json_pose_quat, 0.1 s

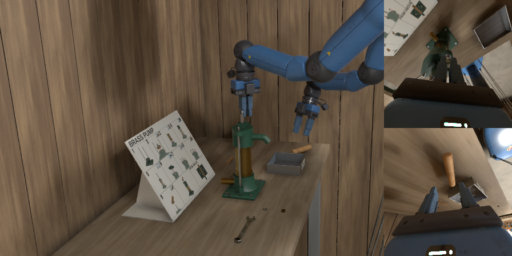R 459 -438 883, 21 31 -92, -82 57 0, 51. L 593 -53 1061, 0 0 -100, -77 -64 0, 12. Base. Camera 126 1576 1497, 37 -89 -27, -93 -37 -6
{"right": {"position": [0.459, -0.438, 0.883], "rotation": [0.171, -0.456, 0.868, 0.091], "gripper": 0.051}, "left": {"position": [0.593, -0.053, 1.061], "rotation": [0.000, -0.907, 0.422, -0.002], "gripper": 0.012}, "base": [0.000, 0.000, 0.000]}

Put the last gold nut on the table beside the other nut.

{"left": {"position": [0.592, -0.052, 1.064], "gripper": 0.009}}
